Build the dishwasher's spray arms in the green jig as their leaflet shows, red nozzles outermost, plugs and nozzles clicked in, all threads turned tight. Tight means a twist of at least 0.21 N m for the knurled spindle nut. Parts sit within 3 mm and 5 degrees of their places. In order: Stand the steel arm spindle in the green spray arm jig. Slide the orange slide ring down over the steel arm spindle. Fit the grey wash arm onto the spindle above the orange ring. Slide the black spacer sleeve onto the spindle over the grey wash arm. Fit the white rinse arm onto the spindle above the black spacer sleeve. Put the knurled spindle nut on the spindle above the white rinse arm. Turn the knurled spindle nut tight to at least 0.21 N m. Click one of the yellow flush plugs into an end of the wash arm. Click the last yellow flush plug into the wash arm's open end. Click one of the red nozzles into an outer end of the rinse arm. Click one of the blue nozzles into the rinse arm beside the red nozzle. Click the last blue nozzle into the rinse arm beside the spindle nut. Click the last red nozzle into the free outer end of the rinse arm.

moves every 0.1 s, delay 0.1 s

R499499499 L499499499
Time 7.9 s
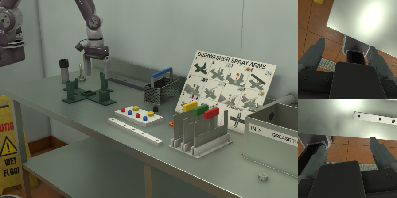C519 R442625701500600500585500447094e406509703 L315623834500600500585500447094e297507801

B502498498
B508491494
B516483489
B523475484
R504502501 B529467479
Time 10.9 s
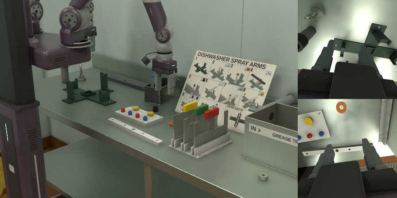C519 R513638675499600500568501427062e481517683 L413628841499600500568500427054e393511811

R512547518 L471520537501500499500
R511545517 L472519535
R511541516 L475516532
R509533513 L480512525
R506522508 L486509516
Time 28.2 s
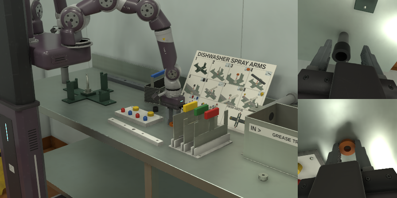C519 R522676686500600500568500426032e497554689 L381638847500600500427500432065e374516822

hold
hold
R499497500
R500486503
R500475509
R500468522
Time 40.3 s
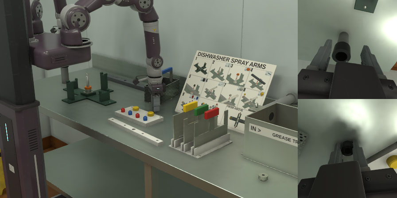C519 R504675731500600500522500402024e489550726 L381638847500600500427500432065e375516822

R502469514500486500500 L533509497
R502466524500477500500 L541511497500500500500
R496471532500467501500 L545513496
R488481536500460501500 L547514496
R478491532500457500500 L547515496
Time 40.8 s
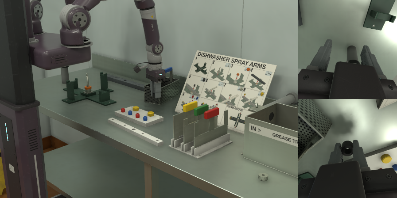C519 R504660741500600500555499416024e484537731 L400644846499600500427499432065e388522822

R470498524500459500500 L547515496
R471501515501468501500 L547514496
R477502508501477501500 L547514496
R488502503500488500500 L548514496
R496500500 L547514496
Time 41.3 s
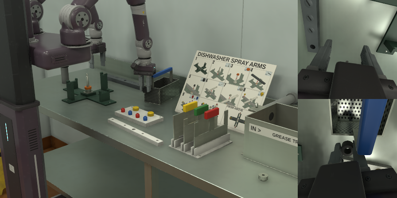C519 R491659753500600500595500467024e475535741 L426653845499600500427499432065e405534819

L547514496
L547514496
L544513497
L538511497
L529508498
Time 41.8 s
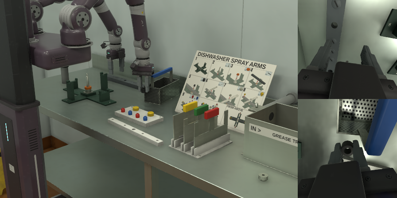C519 R490659754500600500595499470024e475535741 L452661843498600500427499432065e418550814

L520506498
L510502499
L503500500500501499500
hold
hold
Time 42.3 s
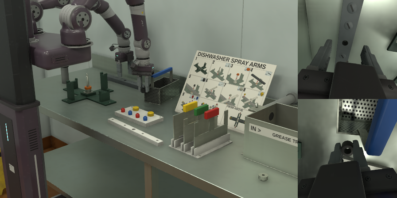C519 R490659754500600500595500470024e475535741 L462664842499600500426499432065e422558812

hold
hold
R499499500
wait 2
R499499500 L498507502
L498516505500499499500
L498521504
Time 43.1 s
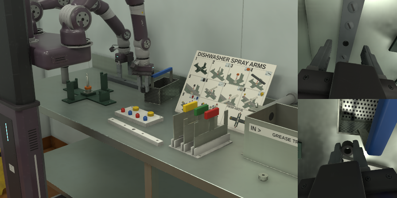C519 R490659754500600500595500470024e474535741 L461666843500600500426500432065e422559813

L498521502
L498518500
L499513499
L499507499
hold
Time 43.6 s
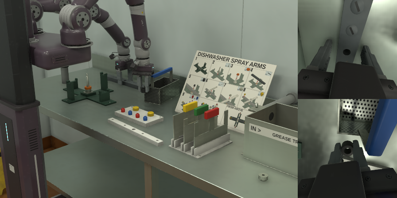C519 R490659754500600500595500470024e474535741 L461676844500600500427500432065e421570813

hold
L499498500500500500460
L499498500500500500460
L499499499500500500460
L499499499500500500490
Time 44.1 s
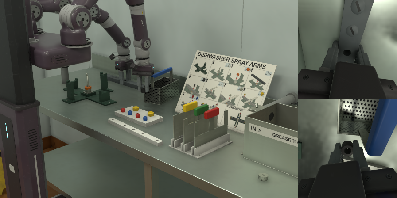C519 R490659754500600500595500470024e474535741 L461676844500600500427500432038e421571813

L499499499500500500490
L499499499500500500490
L499497499
L498486497
L495473494
L489463485
L482458475
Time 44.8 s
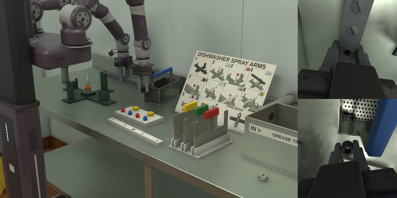C519 R490659754500600500595500470024e474535741 L460669842501600500427501432038e421563813

L477460468
L474465464
L472468462
L470471461
R499499500 L468475461
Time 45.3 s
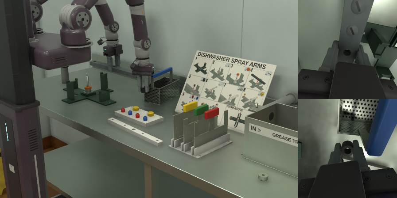C519 R490659754500600500595500470024e474535741 L447650824501600501427501432038e418534805

L466479460
L463483460
L461487461
L461490464
L463492469
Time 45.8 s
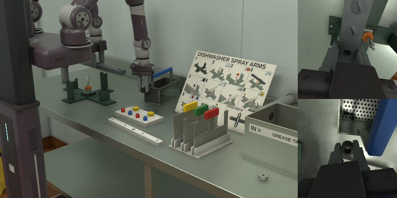C519 R490659754500600500595500470024e474535742 L428641803501600500427501432038e410518793

L469494477
L478496485
L488498492
hold
hold
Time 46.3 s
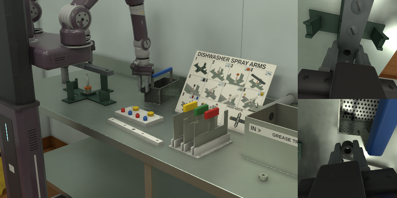C519 R490659754500600500595500470024e474535742 L416639793500600500427500432038e405513788

hold
Re499500500 L500507500e511507505
L500514501501500501500
L499514501
L499511500
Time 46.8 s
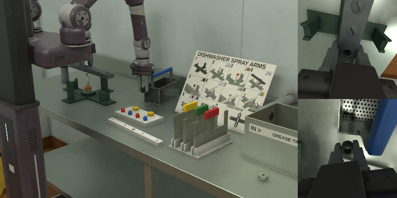C519 R490659754500600500595500470024e474535742 L416643794499600500427499432038e410516790

L499509499
L499507499
L498507499
L499507499
L499507500
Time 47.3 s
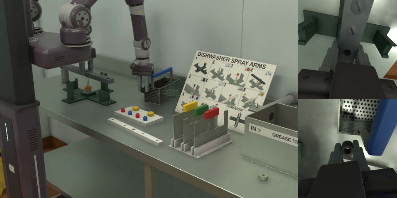C519 R490659754500600500595500470024e474535741 L416649794499600500427500432038e414521791

L499508500
L499511500
L499514499
L499516499
L499516500
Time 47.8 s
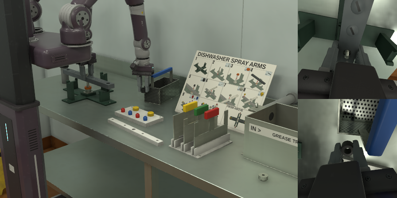C519 R490659754500600500595500470024e474535741 L416656794499600500427500432038e416528793

L499514500
L499511500
L498508499
L499505499
L499502500
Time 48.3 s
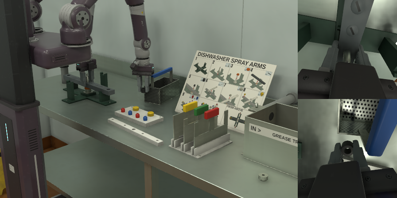C519 R490659754500600500595500470024e474535741 L416663794499600500427500432038e419535794

hold
hold
hold
L499500499501499500512
hold
hold
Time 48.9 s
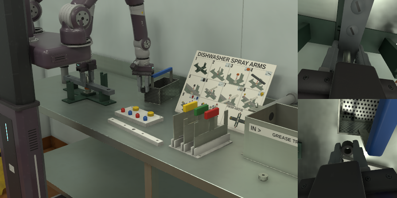C519 R490659754500600500595500470024e474535741 L416663794500600500427500432038e419536794

hold
R494498503500497500500 L499493500
R485495509500492500500 L499481500
R474491516501487500500 L498469499
R465488522501482500500 L498458499499500500503
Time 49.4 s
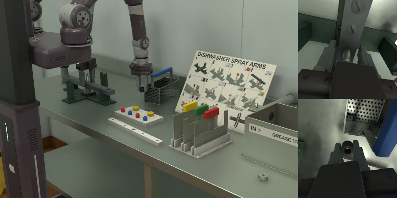C519 R487658756500600500597499476024e472534743 L417660794500600501427500431050e418532793

R460487526500479501500 L491457501
R458487527500479501500 L477464503
R458487527500481501500 L465477508
R458487526500485501500 L456492514
R457487526500490501500 L455501522
